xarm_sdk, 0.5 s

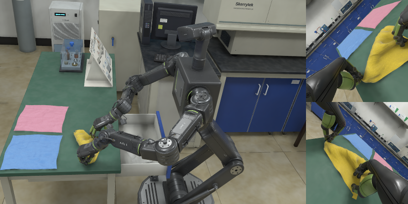R 511 62 818, 14 3 -99, 98 16 15, 23, tips 14 29 124, 24 66 125, 6 66 125, -10 40 66, -21 39 59. L 565 247 826, 1 -1 -100, -96 28 -1, 0, tips 14 -42 124, 26 -46 124, 7 -47 126, -10 -43 56, -22 -42 51. Base. Camera 486 1371 1918, -15 -82 -55, -99 12 9
right.set_servo_cartesian([510.6, 61.6, 818.0, 171.6, -0.5, 99.4])
right.set_gripper_position(201)
right.move_thumb(14.4, 28.6, 123.7)
right.move_index(23.5, 66.4, 125.5)
right.move_middle(6.3, 66.2, 125.1)
right.move_ring(-9.5, 39.9, 66.4)
right.move_little(-21.3, 39.0, 59.4)
left.set_servo_cartesian([564.8, 247.4, 825.6, -179.6, -0.2, -106.3])
left.set_gripper_position(0)
left.move_thumb(13.6, -41.5, 124.1)
left.move_index(25.7, -46.2, 124.3)
left.move_middle(6.7, -47.1, 125.6)
left.move_ring(-10.0, -43.2, 55.9)
left.move_little(-21.9, -41.7, 50.7)
base.move(0.0, 0.0, 0.0)

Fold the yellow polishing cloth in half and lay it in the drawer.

right.set_servo_cartesian([498.8, 61.1, 816.0, 171.7, -0.5, 99.4])
right.set_gripper_position(223)
right.move_thumb(15.8, 25.9, 124.5)
right.move_index(23.5, 66.5, 125.5)
right.move_ring(-9.6, 40.0, 66.6)
right.move_little(-20.9, 39.1, 59.1)
left.move_thumb(18.5, -70.0, 110.0)
left.move_index(18.3, -33.4, 117.9)
left.move_middle(3.9, -33.0, 116.8)
left.move_ring(-9.9, -42.7, 55.9)
left.move_little(-21.6, -41.6, 50.7)
base.move(-0.2, 0.0, 0.0)
